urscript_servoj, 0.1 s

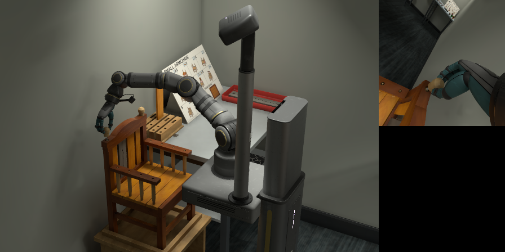R joints 24 61 48 50 -5 70 -75, 609 68 546, -1 1 -100, 23 97 1, 23, tips 12 21 105, 18 58 106, 4 57 105. Torso joints 569. Base. Camera -818 1865 1782, 44 -77 -47, -87 -50 0
servoj([0.4266, 1.0636, 0.8448, 0.8672, -0.0848, 1.2260, -1.3094])
rq_move(181)
set_thumb([0.012, 0.021, 0.105])
set_index([0.018, 0.058, 0.106])
set_middle([0.004, 0.057, 0.105])
set_torso([0.569])
set_base([0.000, 0.000, 0.0000])

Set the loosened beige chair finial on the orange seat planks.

servoj([0.5495, 0.9329, 0.8690, 1.0796, -0.0418, 1.1355, -1.2649])
rq_move(230)
set_thumb([0.013, 0.031, 0.103])
set_index([0.018, 0.052, 0.104])
set_middle([0.003, 0.054, 0.105])
